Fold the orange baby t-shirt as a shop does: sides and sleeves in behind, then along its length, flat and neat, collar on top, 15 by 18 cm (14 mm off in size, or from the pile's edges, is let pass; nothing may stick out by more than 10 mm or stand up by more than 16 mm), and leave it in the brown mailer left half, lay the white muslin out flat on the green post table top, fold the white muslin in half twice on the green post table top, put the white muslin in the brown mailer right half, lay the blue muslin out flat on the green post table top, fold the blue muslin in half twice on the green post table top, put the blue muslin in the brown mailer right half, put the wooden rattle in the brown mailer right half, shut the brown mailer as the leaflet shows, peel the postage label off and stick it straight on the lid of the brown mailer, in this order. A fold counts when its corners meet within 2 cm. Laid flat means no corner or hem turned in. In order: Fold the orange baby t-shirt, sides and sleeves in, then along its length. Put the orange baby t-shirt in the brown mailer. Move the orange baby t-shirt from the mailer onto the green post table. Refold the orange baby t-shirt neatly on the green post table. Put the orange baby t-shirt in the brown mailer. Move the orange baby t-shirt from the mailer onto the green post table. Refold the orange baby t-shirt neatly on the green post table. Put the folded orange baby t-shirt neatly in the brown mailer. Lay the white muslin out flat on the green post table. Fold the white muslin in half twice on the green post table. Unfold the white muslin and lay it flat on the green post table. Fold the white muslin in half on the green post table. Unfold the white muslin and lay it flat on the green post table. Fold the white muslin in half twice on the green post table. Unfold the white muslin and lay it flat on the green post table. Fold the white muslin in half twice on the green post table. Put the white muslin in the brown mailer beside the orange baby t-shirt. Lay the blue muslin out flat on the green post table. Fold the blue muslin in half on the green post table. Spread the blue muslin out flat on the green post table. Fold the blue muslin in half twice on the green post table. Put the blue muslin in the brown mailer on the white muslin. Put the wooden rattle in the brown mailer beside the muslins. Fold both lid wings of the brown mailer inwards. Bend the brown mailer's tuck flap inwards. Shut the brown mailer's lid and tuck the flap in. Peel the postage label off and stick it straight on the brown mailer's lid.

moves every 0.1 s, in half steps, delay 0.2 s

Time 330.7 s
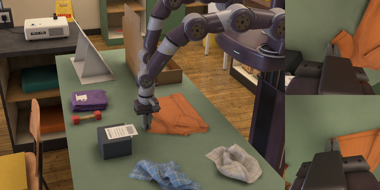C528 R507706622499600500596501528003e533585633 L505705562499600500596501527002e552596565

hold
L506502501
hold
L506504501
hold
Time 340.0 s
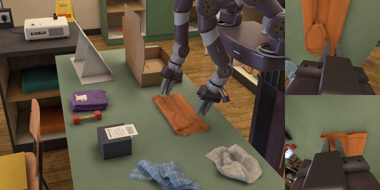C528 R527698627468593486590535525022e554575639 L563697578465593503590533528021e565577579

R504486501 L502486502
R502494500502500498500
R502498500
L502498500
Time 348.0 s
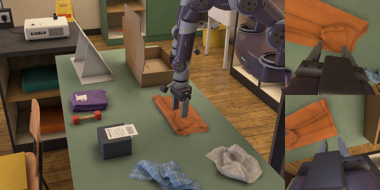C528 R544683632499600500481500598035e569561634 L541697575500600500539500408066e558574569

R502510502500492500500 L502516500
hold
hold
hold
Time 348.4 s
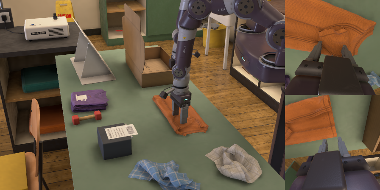C528 R544687633500600500471500596035e567564634 L541702575500600500537500407066e557578569

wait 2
L502502498
L502506498
L502508500
L502506500
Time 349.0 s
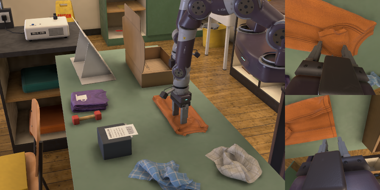C528 R544687633500600500472500596035e567564634 L541703575500600500537500407066e557578569

L504506499
L504506499
L504504499
hold
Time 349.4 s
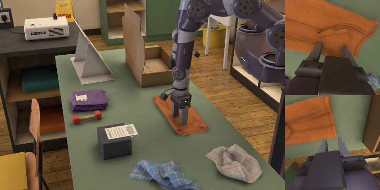C528 R544687633500600500472500596035e567564634 L541704575500600500538500407066e557580569

hold
L501484496
L501466494500504500500
L499466492
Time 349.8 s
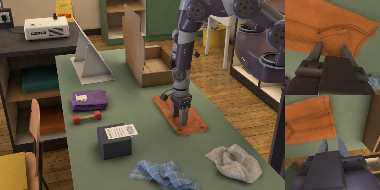C528 R544687633500600500472500596035e567564634 L541703574500600500538500407066e557579569

L496476489500504500500
L488486480500506500500
L483492473
L482496471500504500500
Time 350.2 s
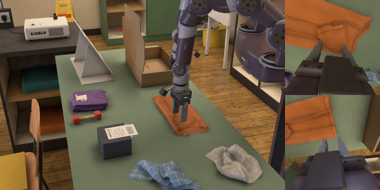C528 R544687633500600500472500596035e567564634 L539698572499600500534500406066e557574566

L483500473500506500500
L486514480500506500500
L492526489500506500500
L497532494
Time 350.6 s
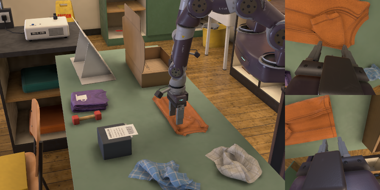C528 R544687633500600500472500596035e567564634 L535699566500600500530500405066e555575561

L500530498
L502518500
hold
hold
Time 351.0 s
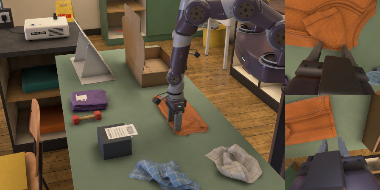C528 R544687633500600500472500596035e567564634 L534705565500600500528500404066e553581561

hold
L502482502
L501462506
R504498499 L500462510
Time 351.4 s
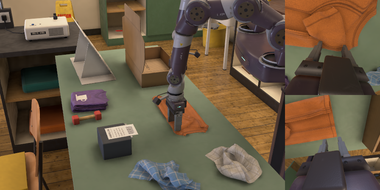C528 R544687633500600500472500596035e567564634 L534703566500600500529500404066e554579561

R504498499 L499470514
L495478525
L491484536
L488488543
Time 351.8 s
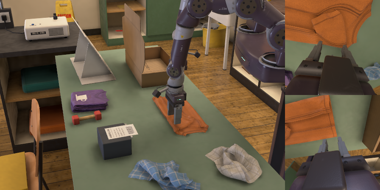C528 R544687633500600500472500596035e567564634 L534697569500600500529500404066e556574563

L487490547
L487494547
L488498545
L490502545
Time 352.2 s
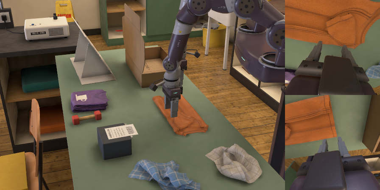C528 R544687633500600500472500596035e567564634 L530695580500600500529500404066e557574570

L489506547
L488510543
L489514539
L493520528
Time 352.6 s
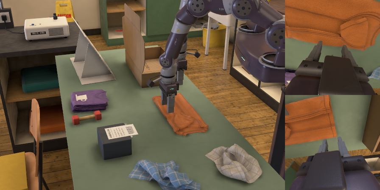C528 R544687633500600500472500596035e567564634 L528696590500600500529500404066e558578576

L497528517
L500534508
L500536502
L502524500
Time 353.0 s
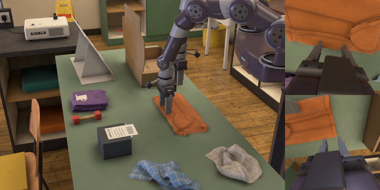C528 R544687633500600500472500596035e567564634 L526703595500600500529500404066e557585579

hold
hold
hold
R502500500 L504494499498500500497
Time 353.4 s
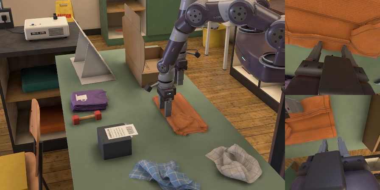C528 R545687633500600500472500596035e567564634 L526705595499600500529500404066e557588579

R504502499 L504482499500500500494
R504502499 L501468504
R506502497 L500456508500500500493
R506504499 L499456516
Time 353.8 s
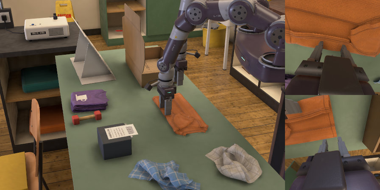C528 R545688633500600500472500596035e567564634 L526701595499600500529500404060e558584579

R504506499 L495460525500502500493
R502506500 L489466541
R502506500 L488474553500500498494
R502508500 L486482558
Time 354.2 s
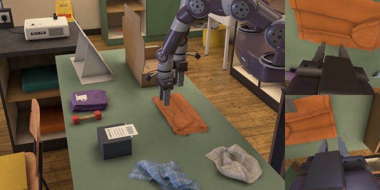C528 R545689633500600500472500596035e567565634 L525693601499600500528500404046e560579581

R504508499 L486490558500500500497
R504510499 L488500553
R502510500 L487510549
R502510500 L488516545
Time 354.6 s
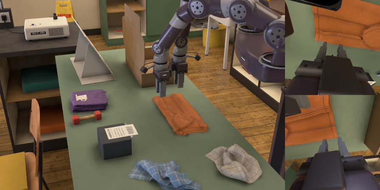C528 R545691633500600500472500596035e566567634 L521690614500600499528499404037e561584587

R502510500 L491516540500500502497
R502508500 L492514532
R502506500 L494510523
R502502500 L498504513502500500500
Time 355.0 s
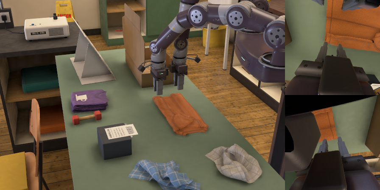C528 R545694634500600500472500596035e565570634 L519694624500600499528499404034e562594591

hold
hold
hold
hold
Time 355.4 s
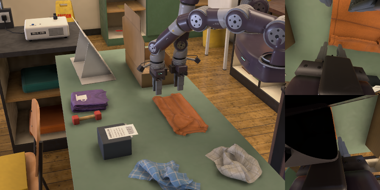C528 R545694634500600500472500596035e565570635 L518695626500600499528499404034e563596592

L502498498
R502498498 L501498496
hold
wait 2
R502510500 L500510500
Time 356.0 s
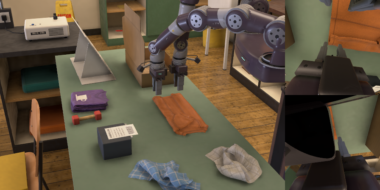C528 R545694634500600500472500596035e565570634 L518695625500600500528500404034e562596592

R502524502 L500522500
R503528504 L498526498
R503528504 L498526498
R502528502 L498526500
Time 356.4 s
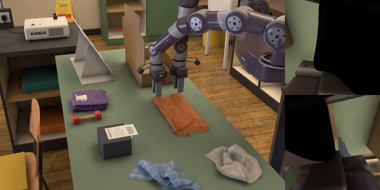C528 R545699634500600500472500596035e563574635 L517699625500600499528499404034e562601592

R502524502 L498522500
R502514502 L500514500
hold
R502498498
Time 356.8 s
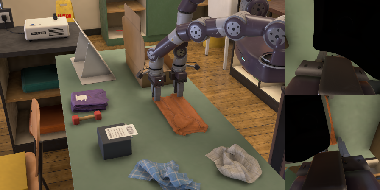C528 R545704635500600500472500596035e562579636 L517704626500600499528499404034e563608591

hold
L502498498
L502500498
R502502500
L502502498
R502502498
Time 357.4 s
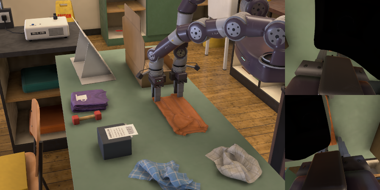C528 R545704635500600500472500596035e562579635 L517704626500600499528499404034e563608591

R502502498
R502502498 L504502497
R502502498
R502502498500500500495 L502502498500500500496
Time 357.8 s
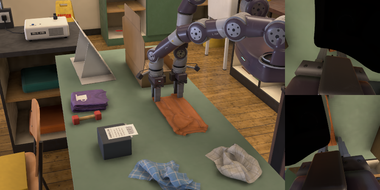C528 R545705635500600500472500596035e562580635 L517705626500600499528499404034e563609591

R502502498
R502502498500500500496 L503502495500500502496
R502502498
R504502497500500500495 L503504495500500500496
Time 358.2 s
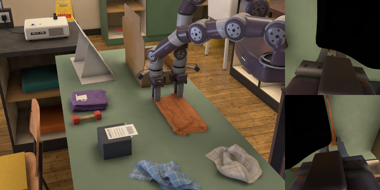C528 R545706635500600500472500596026e562581635 L517705626500600499528499404026e563609591

R503502495
R503502495502500500496 L505504495500500500495
L505502493
R504502497500500500496 L505504493500500500496
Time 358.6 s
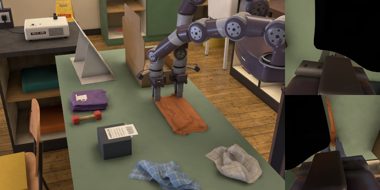C528 R546706634500600499472500596018e562580635 L517705625499600499528500404017e563608591

R503502495
R503502495500500500496 L503504495500500500496
L503502493
R504502497500500500497 L503502493500500500497
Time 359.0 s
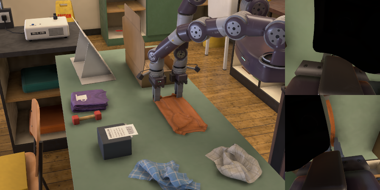C528 R546706634499600500472500596010e562580634 L517705625499600499528500404010e562607591

R505502495 L505504493
hold
L505504493
R505502495 L505502493
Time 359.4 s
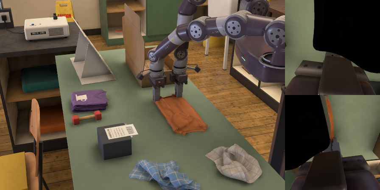C528 R546706633499600499472500596007e562580634 L517705624499600500528500404005e562606591

L505502493
L505504493
R504502497
hold
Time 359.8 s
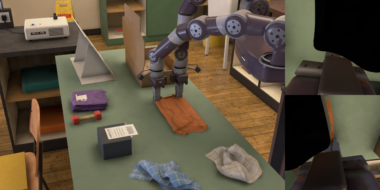C528 R546706633499600499472500596007e562580634 L517705624499600500528500404005e562605591

hold
L503502495
R504500497 L503500495
R504498497
L504498497
R504498499
R504496499 L504498497500500500495
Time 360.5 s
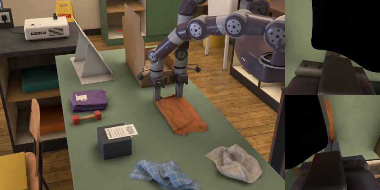C528 R546705632499600499472500596007e562580633 L517704623499600500528500404005e562605591

hold
hold
hold
hold
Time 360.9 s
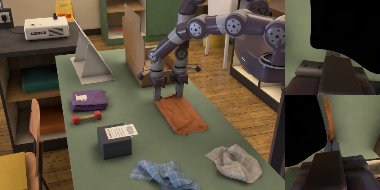C528 R546705632499600499472500596007e562580634 L518704623500600499528500404003e562605591

hold
R502490498 L502488498
R503480495 L503478495
R503470493 L503468495
R503462493 L503462493
R504456491 L504456491
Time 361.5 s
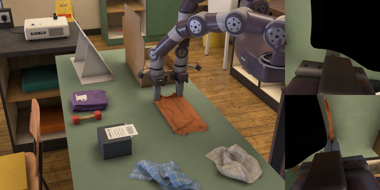C528 R546701632499600499472500596007e563576633 L518700623499600500528500404003e562600591

R504454487 L506452487
R505452483 L507452482
R508454480 L508454478
R510456476 L508456476
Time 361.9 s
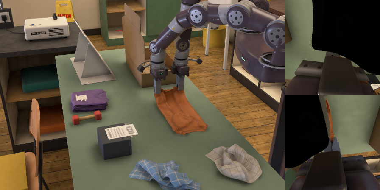C528 R547691629499600499472500596007e566567631 L518690620499600500528500404003e562588589

R509458474 L509458474
R511460470 L511460470
R510462468 L512462467
R512464465 L512462465
